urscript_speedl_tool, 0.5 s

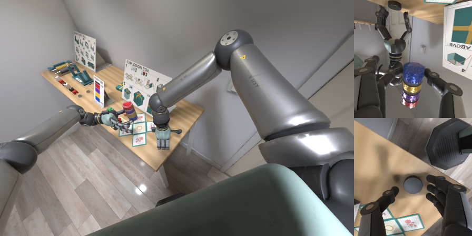R -70 621 331, 0 100 0, -4 0 -100, 61, tips 0 -40 145, 23 37 147, 0 38 147, -23 36 147. L -244 489 403, 100 -3 5, -5 2 100, 40, tips 0 31 144, 23 -78 145, 0 -27 146, -23 -78 145. Base. Camera 655, 0 78 63, 100 0 0

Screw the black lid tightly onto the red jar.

speedl(in_tool([-0.001, 0.001, 0.033, 0.00, 0.00, 0.00]), a=5) # right
rq_move(196) # right
set_thumb([0.000, 0.019, 0.000]) # right
set_index([0.000, -0.018, 0.000]) # right
set_middle([0.000, -0.020, 0.000]) # right
set_ring([0.000, -0.016, 0.000]) # right
speedl(in_tool([-0.001, -0.001, 0.000, 0.00, 0.00, 0.00]), a=5) # left
rq_move(205) # left
set_thumb([0.000, 0.000, 0.000]) # left
set_index([0.000, 0.000, 0.000]) # left
set_middle([0.000, 0.000, 0.000]) # left
set_ring([0.000, 0.000, 0.000]) # left
set_base([0.000, 0.000, 0.000])
